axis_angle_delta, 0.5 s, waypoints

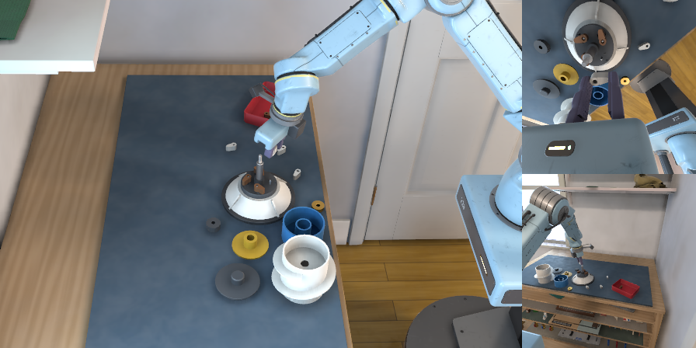R 619 -84 165, 14 -11 -98, -61 -79 1, 25. Base. Camera 732 1052 1158, -5 -72 -69, -100 4 4

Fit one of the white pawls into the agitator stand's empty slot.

position: -0.2 0.3 -6.4; rotation: 0.77 -0.02 0.64 0.7; gripper: 0.0
base: 0.0 0.0 0.0
